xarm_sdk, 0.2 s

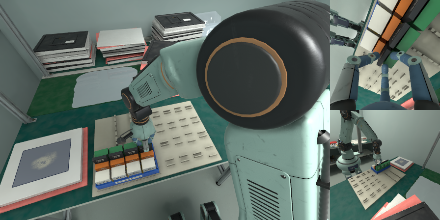R 363 192 878, -10 3 -99, 100 2 -9, 29, tips 0 -23 147, 19 12 147, -20 12 147. Base. Camera 53 190 1437, 63 -17 -76, -26 -96 0
arm.set_servo_cartesian([362.8, 192.3, 877.6, -174.6, -1.9, 90.9])
arm.set_gripper_position(175)
arm.move_thumb(0.0, -22.7, 146.6)
arm.move_index(19.0, 11.6, 146.5)
arm.move_middle(-19.9, 11.6, 147.1)
base.move(0.0, 0.0, 0.0)

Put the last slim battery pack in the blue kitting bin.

arm.set_servo_cartesian([363.9, 190.0, 907.4, -174.8, -1.8, 90.9])
arm.set_gripper_position(177)
arm.move_thumb(0.0, -23.2, 146.3)
arm.move_index(19.0, 11.7, 145.9)
arm.move_middle(-20.1, 11.8, 147.2)
base.move(0.0, -0.1, 0.0)
